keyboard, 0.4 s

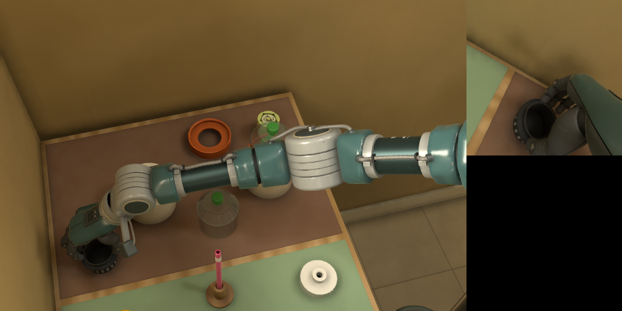R -269 1100 511, 1 100 0, -99 1 -12, 58, tips 15 11 124, 21 82 125, 4 85 125, -12 79 122, -28 81 109. Base. Camera 2013, 0 83 56, 100 0 0

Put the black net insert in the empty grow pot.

> d14 r67 w22 x15 middle 0 -1 0 little 0 -2 0
